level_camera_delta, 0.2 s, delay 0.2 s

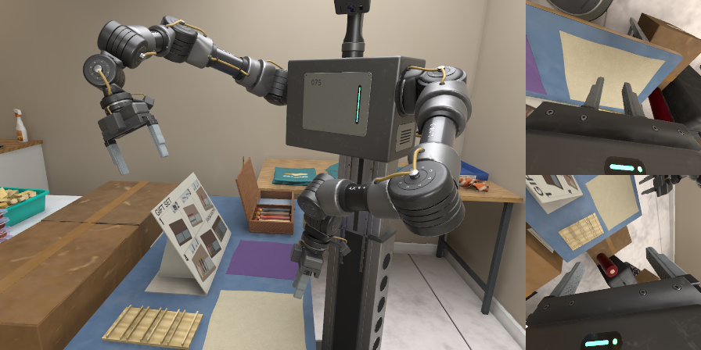R -272 181 751, 38 91 -17, 87 -41 -26, 110. L 96 514 756, -26 97 1, -4 0 -100, 34. Base. Camera 622, 0 27 96, 100 -1 0

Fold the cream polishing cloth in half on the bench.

R574496558495471513460 L501531503500506499500 B499500500
